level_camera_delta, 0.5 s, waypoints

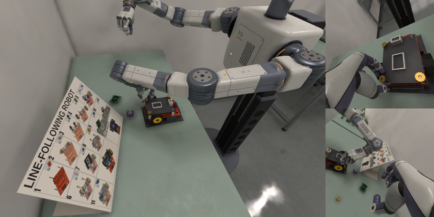R -163 370 856, -4 94 -34, -12 -34 -93, 27, tips 17 18 106, 16 76 107, 6 44 74, -10 40 66, -22 39 59. L -60 571 596, 0 100 0, -77 0 -64, 25, tips 15 -27 124, 24 -67 126, 6 -67 125, -10 -40 62, -22 -39 57. Base. Camera 657, 3 73 68, 100 -4 0

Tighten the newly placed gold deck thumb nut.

R500500500t500500500m500500500r500500500l501500500 L499501500499396501501t500500500i500500500m500500500r500500503l501500502 B500500500
